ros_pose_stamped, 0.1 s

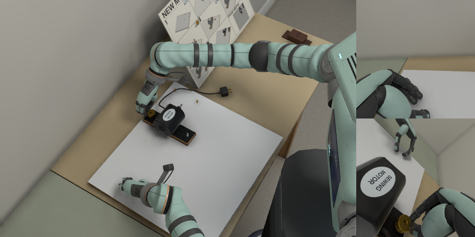R 585 -305 50, 1 1 -100, 61 79 2, 0, tips 8 36 100, 14 46 104, 5 38 59. L 586 -68 32, 6 -62 -78, -100 -8 -2, 19, tips 12 -23 104, 17 -55 105, 3 -55 104. Base. Camera 392 618 1336, 6 -58 -82, -99 -10 0
right_pose: {position: {x: 0.5845, y: -0.3047, z: 0.0503}, orientation: {x: 0.323, y: 0.946, z: 0.007, w: 0.004}}
right_gripper: {position: 0.0000}
right_thumb: {thumb_x: 0.0079, thumb_y: 0.0358, thumb_z: 0.1001}
right_index: {index_x: 0.0142, index_y: 0.0463, index_z: 0.1035}
right_middle: {middle_x: 0.0050, middle_y: 0.0377, middle_z: 0.0591}
left_pose: {position: {x: 0.5862, y: -0.0681, z: 0.0321}, orientation: {x: 0.690, y: -0.644, z: 0.248, w: 0.220}}
left_gripper: {position: 0.0193}
left_thumb: {thumb_x: 0.0123, thumb_y: -0.0232, thumb_z: 0.1042}
left_index: {index_x: 0.0174, index_y: -0.0550, index_z: 0.1052}
left_middle: {middle_x: 0.0034, middle_y: -0.0552, middle_z: 0.1044}
base: {forward: 0.0000, left: 0.0000, turn_left: 0.000}

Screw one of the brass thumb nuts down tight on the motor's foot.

right_pose: {position: {x: 0.5832, y: -0.3041, z: 0.0484}, orientation: {x: 0.323, y: 0.946, z: 0.007, w: 0.002}}
right_gripper: {position: 0.0178}
right_thumb: {thumb_x: 0.0140, thumb_y: 0.0170, thumb_z: 0.1041}
right_index: {index_x: 0.0121, index_y: 0.0586, index_z: 0.1054}
right_middle: {middle_x: 0.0050, middle_y: 0.0376, middle_z: 0.0586}
left_pose: {position: {x: 0.5863, y: -0.0668, z: 0.0198}, orientation: {x: 0.693, y: -0.641, z: 0.241, w: 0.223}}
left_gripper: {position: 0.0299}
left_thumb: {thumb_x: 0.0123, thumb_y: -0.0231, thumb_z: 0.1042}
left_index: {index_x: 0.0173, index_y: -0.0552, index_z: 0.1053}
left_middle: {middle_x: -0.0007, middle_y: -0.0749, middle_z: 0.1092}
base: {forward: -0.0001, left: 0.0001, turn_left: 0.000}
